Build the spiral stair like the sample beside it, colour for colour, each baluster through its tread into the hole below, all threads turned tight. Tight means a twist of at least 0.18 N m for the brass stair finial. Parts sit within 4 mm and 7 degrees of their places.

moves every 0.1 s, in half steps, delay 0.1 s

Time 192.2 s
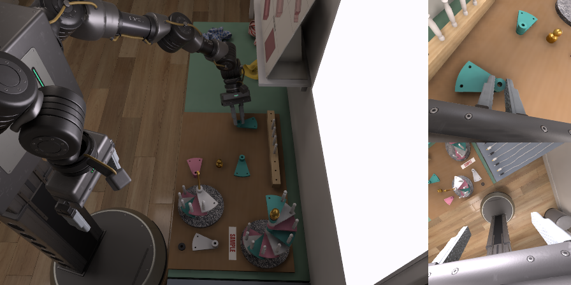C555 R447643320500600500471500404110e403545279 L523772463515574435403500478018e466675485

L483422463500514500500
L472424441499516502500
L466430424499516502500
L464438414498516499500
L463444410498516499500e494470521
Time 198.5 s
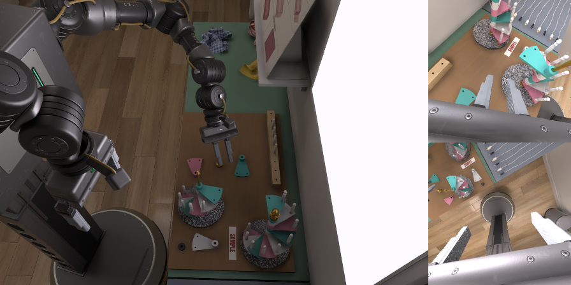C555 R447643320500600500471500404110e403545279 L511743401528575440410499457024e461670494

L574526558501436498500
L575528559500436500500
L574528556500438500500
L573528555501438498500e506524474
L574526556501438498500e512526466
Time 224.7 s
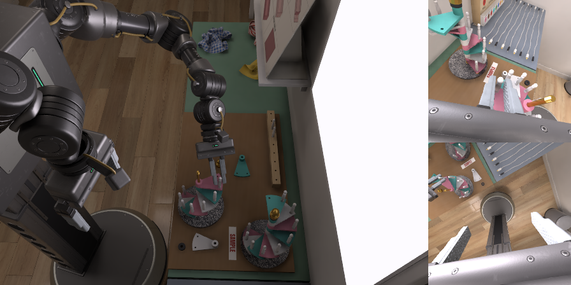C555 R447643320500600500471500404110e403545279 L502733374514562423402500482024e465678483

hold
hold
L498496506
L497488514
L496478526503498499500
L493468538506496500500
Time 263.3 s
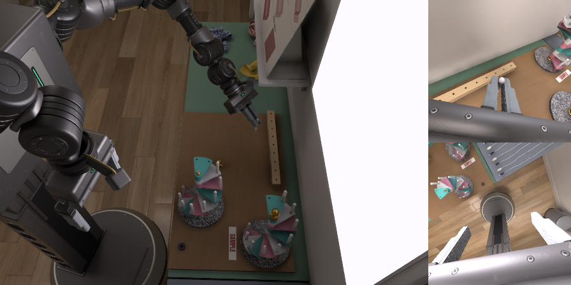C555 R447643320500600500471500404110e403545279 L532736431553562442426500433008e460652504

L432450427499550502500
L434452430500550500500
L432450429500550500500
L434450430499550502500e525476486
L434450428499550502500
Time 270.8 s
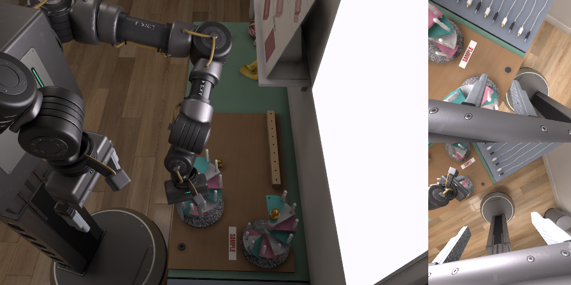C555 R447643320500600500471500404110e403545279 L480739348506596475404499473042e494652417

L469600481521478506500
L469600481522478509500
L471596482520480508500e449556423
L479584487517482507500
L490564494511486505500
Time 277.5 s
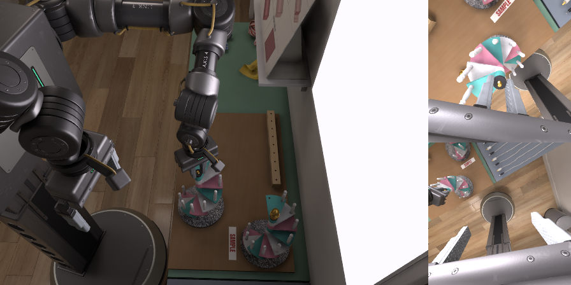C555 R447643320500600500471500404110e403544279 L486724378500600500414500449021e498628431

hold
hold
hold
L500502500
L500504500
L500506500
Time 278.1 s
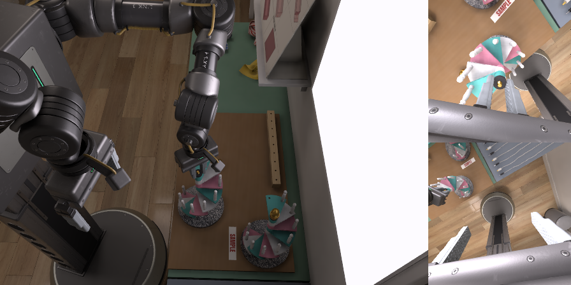C555 R447643320500600500471500404110e403544279 L486724378500600500414500449021e498629431

L500506500
hold
hold
L500500500500500500521
hold
hold
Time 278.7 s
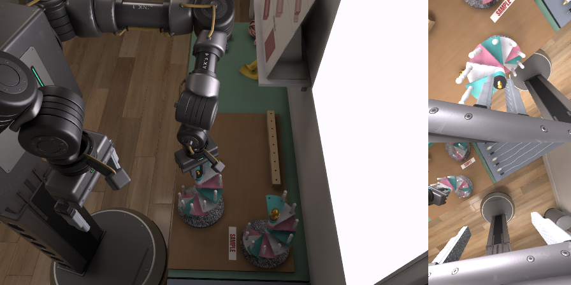C555 R447643320500600500471500404110e403544279 L486725378500600500414500449021e498629431

hold
hold
hold
hold
L500490500
L499476502
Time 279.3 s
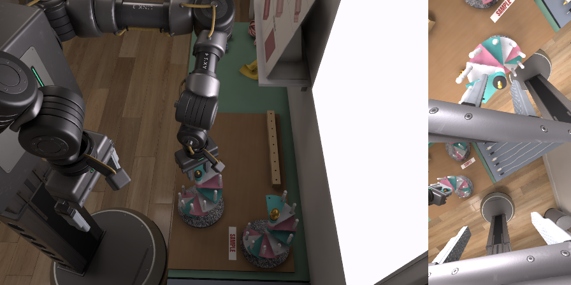C555 R447643320500600500471500404110e403544279 L486725378500600500414500449042e498629431

L496458505
L492446510
L479458524e498462521
L467486543e498468527
L462518567e497494544
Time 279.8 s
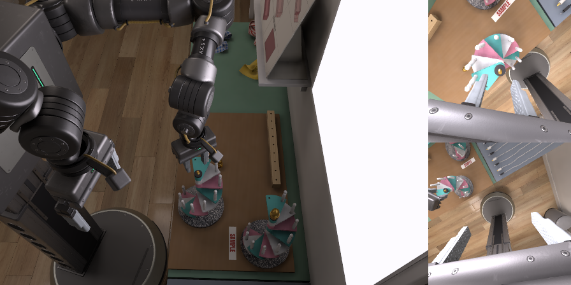C555 R447643320500600500471500404110e403545279 L483715382500600500414500449042e498620436

L464544583e497522561
Re502498501 L485568585e493556575
L509582579e486576583
L532590569e481574574
L548590556e480558559
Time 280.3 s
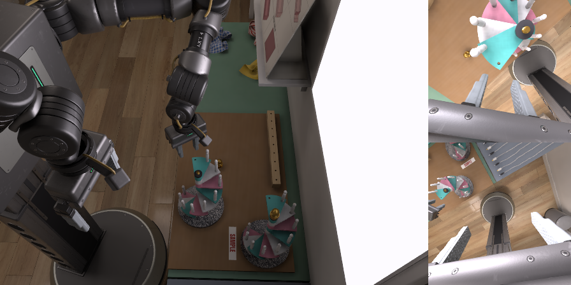C555 R447643320500600500471500404110e403544279 L479731403499600500414500449042e495634456

L557586547
L561588542
L563590541
L563588541
L554582533e491542494
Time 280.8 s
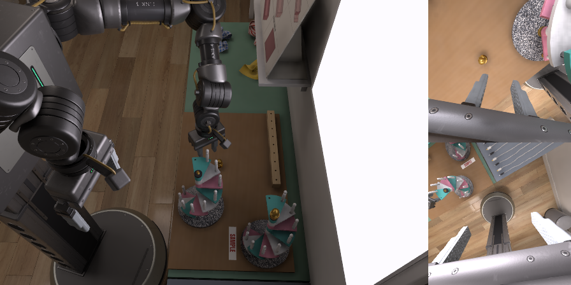C555 R447643320500600500471500404110e403544279 L495755416499600500414499449042e490648463

L540576523e495538485
L521556511
L508536501
L502516496
hold
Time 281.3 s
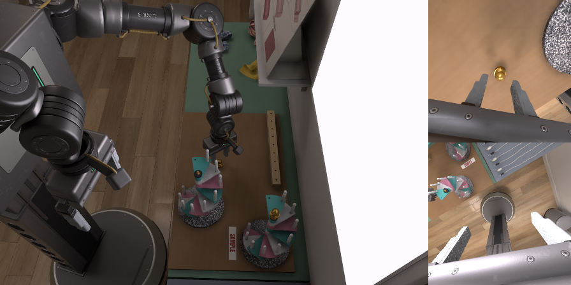C555 R447643320500600500471500404110e403544279 L503771420499600500414499449042e489656460

hold
hold
L494494493497502497482
L486486488493502495500
L468472487488504493500
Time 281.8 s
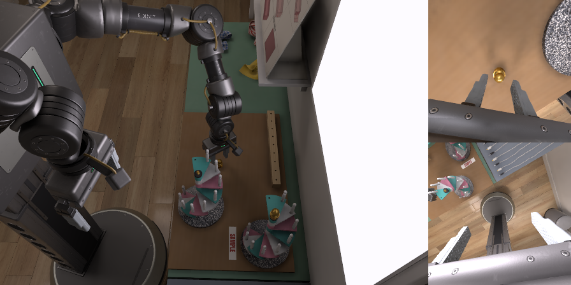C555 R447643320500600500471500404110e403544279 L501770419501600498414500450041e489655462

L451458489480506490500
L435446489474508485500
L425438487468508483500
L421434481464510483500
L420432474462510482500e433494596
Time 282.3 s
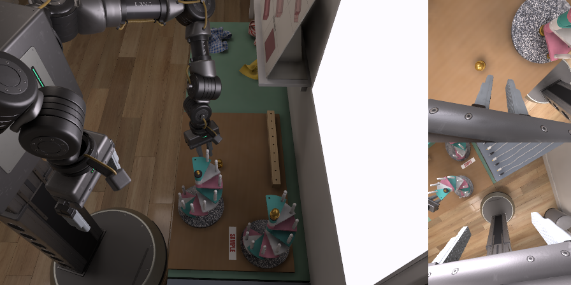C555 R447643320500600500471500404110e403545279 L486757415513596476411500455024e478651485

L424432465461510484500e432500582
L429434456457510483500e428512572
L437438442456510482500
L446444431456506482500
L467460416458494481500
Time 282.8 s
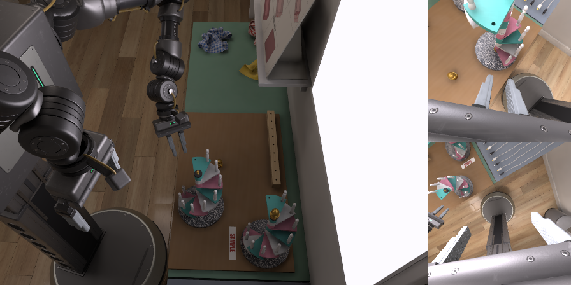C555 R447643320500600500471500404110e403544279 L467739403523578442407500463024e462656501

L488478402466480484500
L510502401479464489500
L527522403490452494500e473656390
L538536407497446497500e456662363
L540542417501444498500e437650351
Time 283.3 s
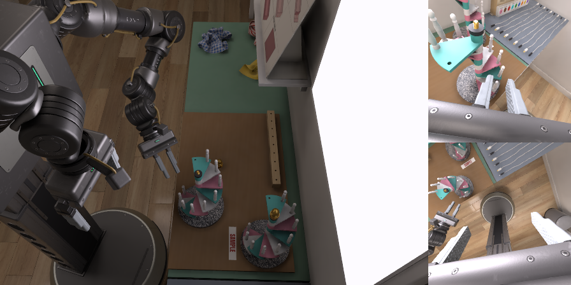C555 R447643320500600500471500404110e403544279 L468737378549561438421500438024e456691478

L540542434500448500500e426620362
L537540450502456501500e423590387
L531532472502470501500e441556427
L521522485500484500500e466528462
L519516490500492500500e483512484
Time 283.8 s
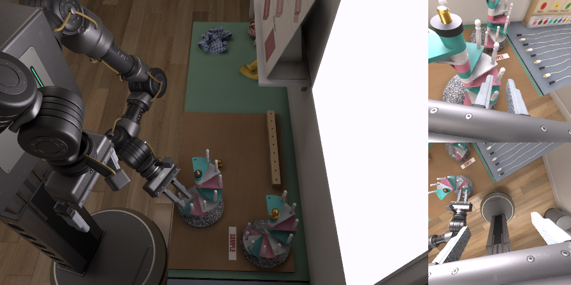C555 R447643320500600500471500404110e403544279 L478747365568562460449500414024e441711454

L516514492e491504494
L515514491
L513514490
L509510493
L506506496500500500476
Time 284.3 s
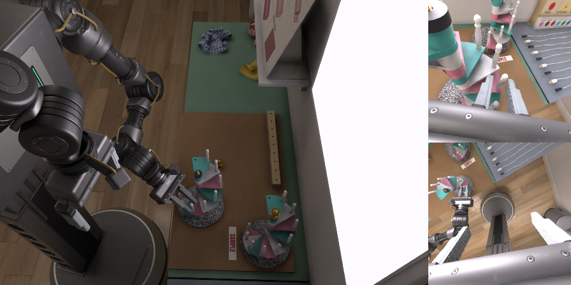C555 R447643320500600500471500404110e403544279 L482751363569562462451500413024e441711453

hold
hold
hold
hold
hold
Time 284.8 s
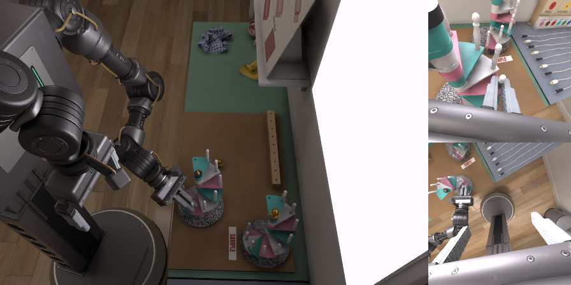C555 R447643320500600500471500404110e403544279 L482751362569562462451500413008e441711453

hold
hold
hold
hold
L497500501
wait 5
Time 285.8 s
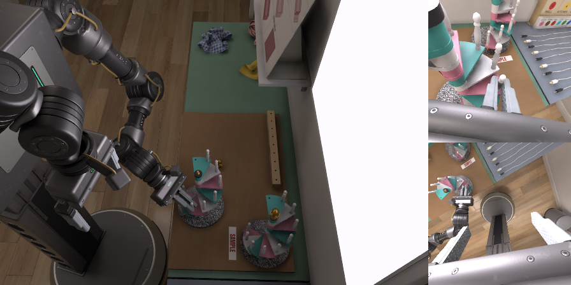C555 R447643320500600500471500404110e403544279 L482751362569562462451500413008e441711453

L500500500500500500516
hold
hold
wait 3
L497498501
L491494505
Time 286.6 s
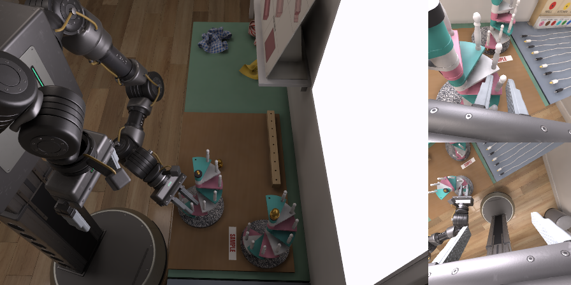C555 R447643320500600500471500404110e403544279 L482751362569562462451500413024e441711453

L484486508
L473476513
L467470517
L472474517e458516502
L480484511e460514503
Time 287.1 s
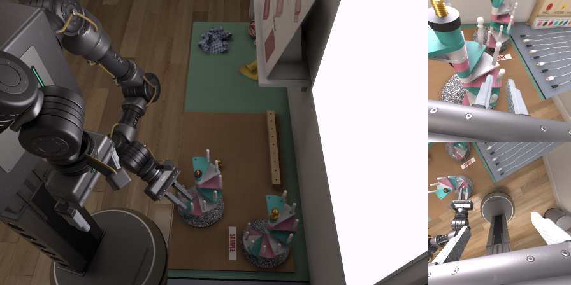C555 R447643320500600500471500404110e403544279 L476746366568562461451500413024e434714454

L491492507e476508501
hold
hold
hold
L490494503e478508502
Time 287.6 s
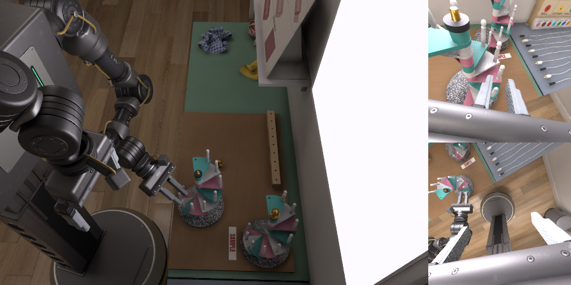C555 R447643320500600500471500404110e403544279 L474744367569562462451500413024e431714454

L481484510e452514502
L470474516e435516502
L466470519501504498500e432512507
L474474515499514497500e467496543
L486478514497528497500e521470586
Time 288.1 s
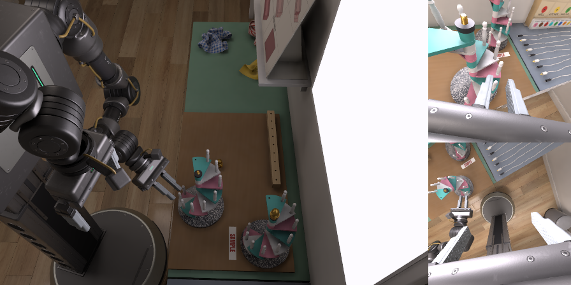C555 R447643320500600500471500404110e403544279 L468739370568561460449500414024e418717458

L498474516494544493500
L504468523494558493500
L509468532493562495500
L511468537494564498500
L511462537494566500500
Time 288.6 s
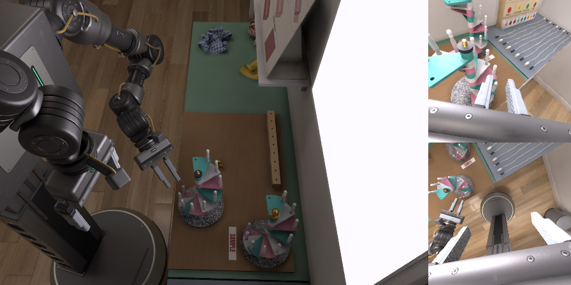C555 R448643320500600500471500404110e403544279 L469730376546555430416501446024e450684491

L514458534496566500500
L525450534496566500500
L537442532495564502500
L552432526497556503500
L566426518501548503500
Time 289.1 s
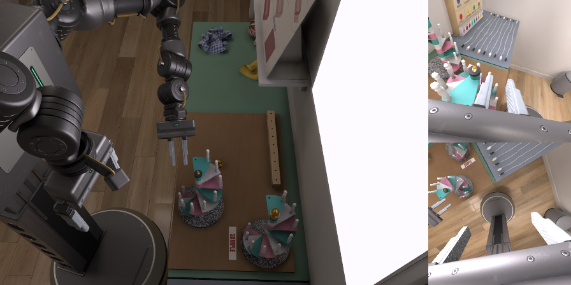C555 R447643320500600500471500404110e403544279 L475717384499550414400501501024e463655500

L565446520506538502500
L562472527507528499500e538462476
L553510541510518497500e527474481
L544538550512512496500
L531550541512508496500
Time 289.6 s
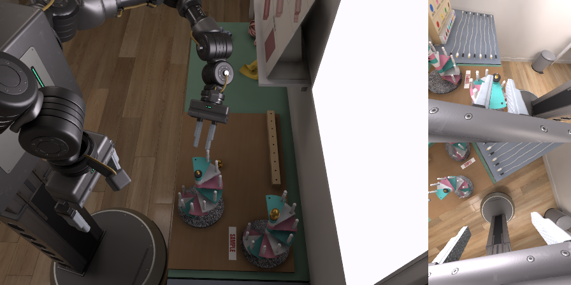C555 R447643320500600500471500404110e403544279 L491710393476555420404500529024e471646495

L519548523512506498500
L506536500507504499500
L497524486505502498500
L493518480
L492514482
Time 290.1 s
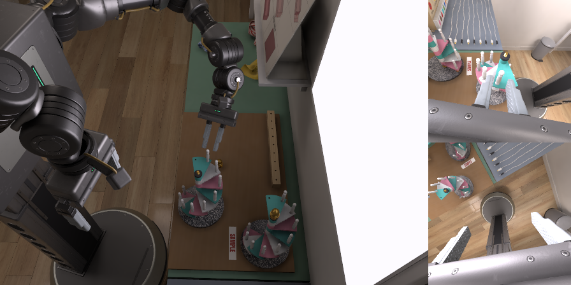C555 R447643320500600500471500404110e403544279 L494720395474561425406500533024e474649491

L493512484
L495512485
L496510488
L499506493500500500476
hold
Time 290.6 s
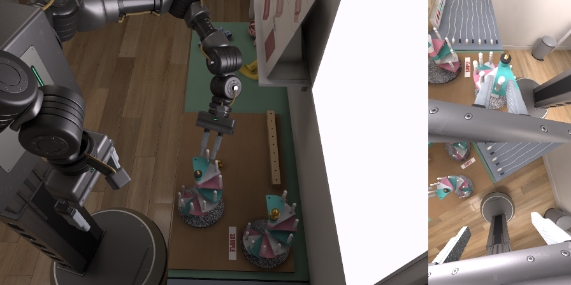C555 R447643320500600500471500404110e403544279 L492723391474561426406500533024e475651488

hold
hold
hold
hold
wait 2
L497500501
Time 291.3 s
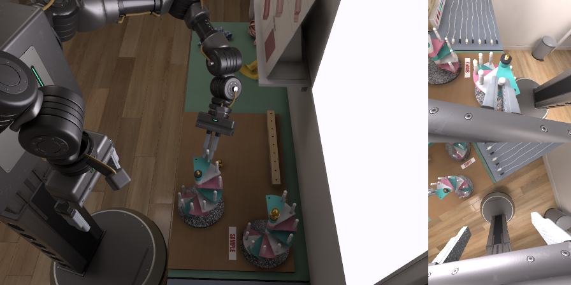C555 R447643320500600500471500404110e403544279 L492723391474561425406500533008e475652488

hold
hold
hold
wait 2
L497500501
hold
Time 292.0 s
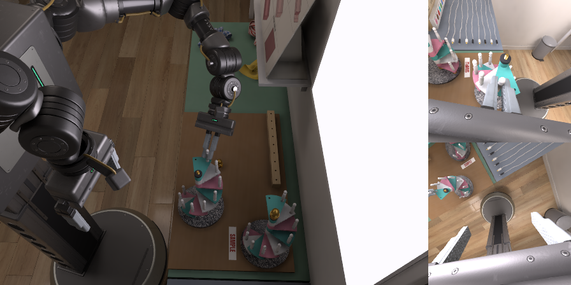C555 R447643320500600500471500404110e403544279 L492723391474561425406500533008e475652489

hold
hold
L500500500500500500516
hold
hold
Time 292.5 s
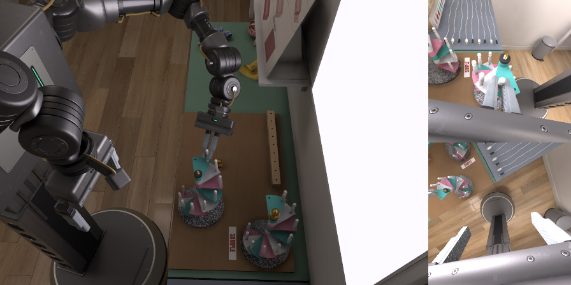C555 R447643320500600500471500404110e403544279 L492723391474561425406500533021e475652489

hold
L499498502
L501492507
L505486515
L510478528
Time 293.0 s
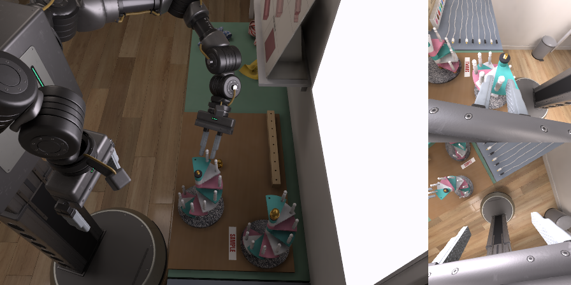C555 R447643320500600500471500404110e403544279 L492722393474561425406500533024e474650490

L512470535
L510474530
L507482520
L504492510
hold
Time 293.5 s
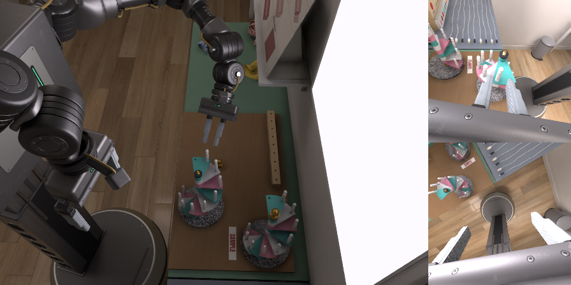C555 R447643320500600500471500404110e403544279 L495716400474561425406500533024e472646494

hold
hold
L500510504505496498518
L503524510510492496500
L508544518519484495500
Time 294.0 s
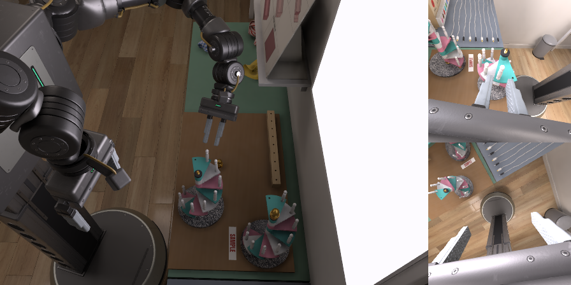C555 R447643320500600500471500404110e403544279 L495719401477565427405500530033e472647494

L511566526531476493500
L514584534542468493500e506508491
L517596539548464494500
L518598542550462494500
L515598543550462499500
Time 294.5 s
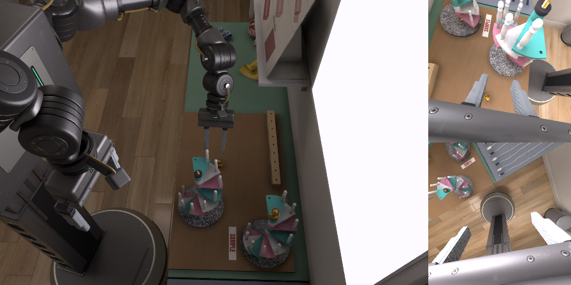C555 R447643320500600500471500404110e403544279 L499742410499588453400500501042e474651491

L515600543550462503500
L516596541549464507500
L511590532545466507500e538540412
L506576522537470509500
L504552512526480506500
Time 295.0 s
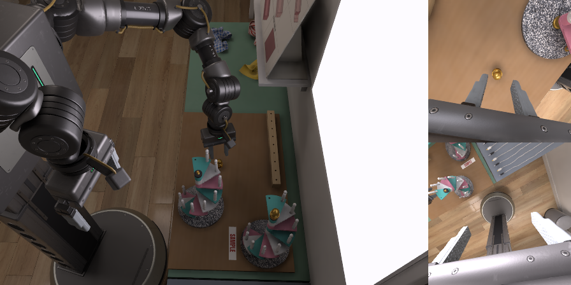C555 R447643320500600500471500404110e403544279 L502766420502600494405500469042e482662471

L500532504514490503500
L497514501506496502500
hold
hold
L500500500
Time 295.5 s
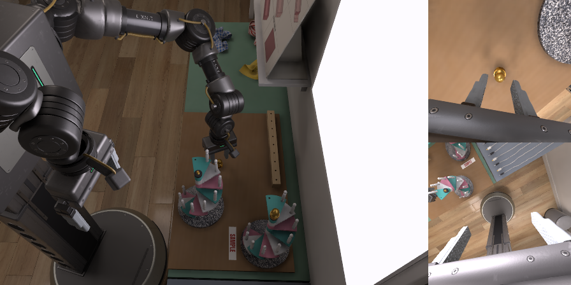C555 R447643320500600500471500404110e403544279 L502771420500600500407500464042e483665466

hold
L501508498
L500518500
L500532500500498500500
L500538500
L500532500
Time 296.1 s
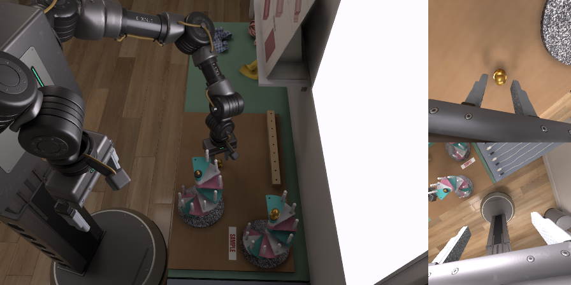C555 R447643320500600500471500404110e403544279 L503776420500600500407500464042e483668463

L500522500
L501512498
L498506499500498500460
L500502500500498500460
L500500500500500500460
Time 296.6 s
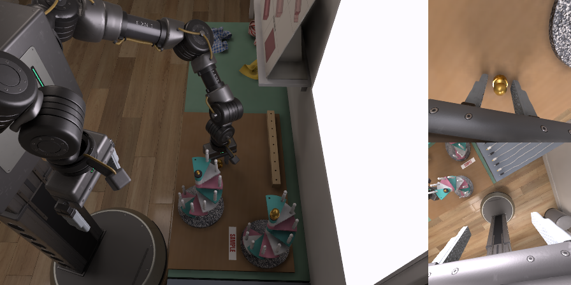C555 R447643320500600500471500404110e403544279 L502780420500600500407500463040e482671462

L500500500500500500468
hold
hold
L500498500
L500488500
L500472500
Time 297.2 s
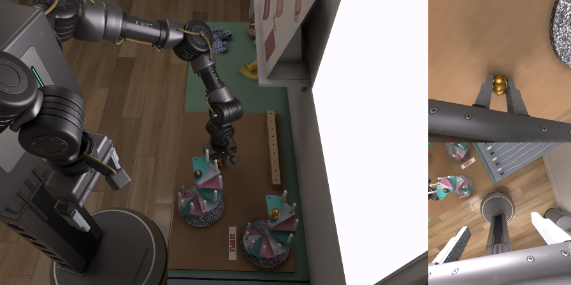C555 R447643320500600500471500404110e403544279 L502780420500600500407500463023e482670462

L501444498498500499500
L503420493e514452523
L510402485498500499500e519442516
L517394474e521440506
L524390462498500499500e524442495
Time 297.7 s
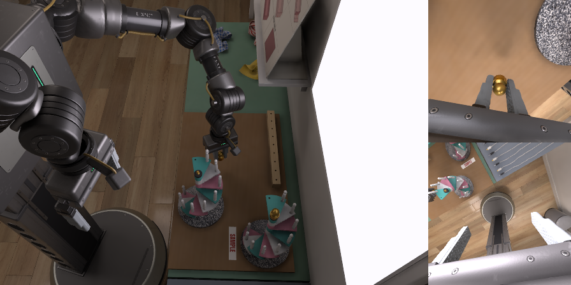C555 R447643320500600500471500404110e403544279 L504761418501600499407501463023e486658467

L525394454496500498500e525444486
L520400446494500500500
L517400438494500500500e525442471
L510404433493500497500e525436465
L503408428491500496500e522430466
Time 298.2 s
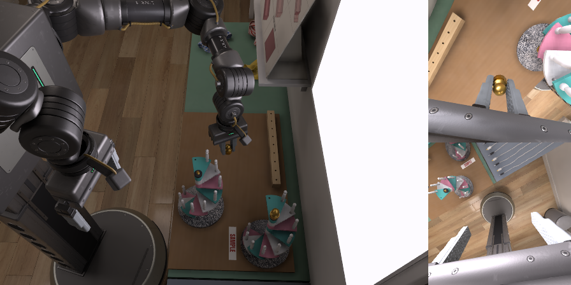C555 R447643320500600500471500404110e403544279 L510733404503600494407500463023e492642461

L494412424491498496500e520432463
L487416426491496496500e517434457
L468430431494494498500e514438454
Re499500502 L447452440499492502500e513444442
L427482455507490505500e510454428
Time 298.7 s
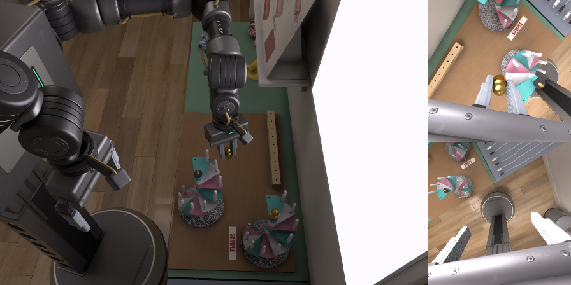C555 R447643320500600500471500404110e403544279 L505711384506599487409501459023e497624449

L414508472514488508500e509464424
L422526484514488508500e505490429
L444534490512490507500e504510443
L467534495509492506500e502524464
Re501500498 L490528498505496504500e501520481
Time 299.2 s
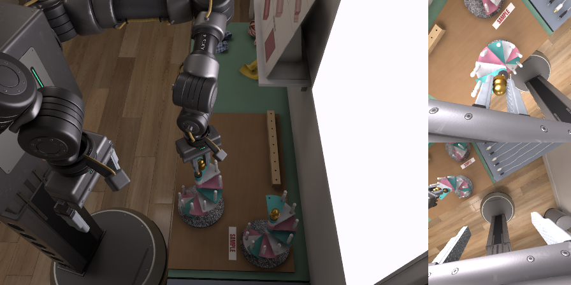C555 R447643320500600500471500404110e403544279 L487715378501600499413500450023e498622432

L497518501
hold
hold
L500498500
hold
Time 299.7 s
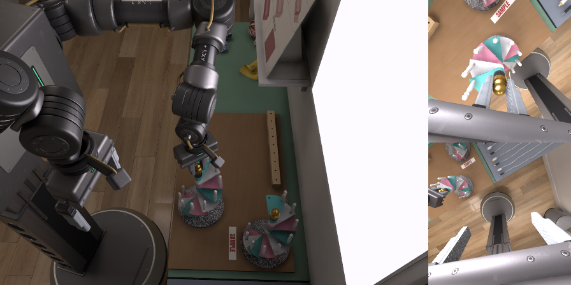C555 R447643320500600500471500404110e403544279 L486719378500600500414500449023e498624432

hold
R501504503500506500460
R503512503499512497460e519512490
R508520501498526495460e529520486
R513526499498540495460
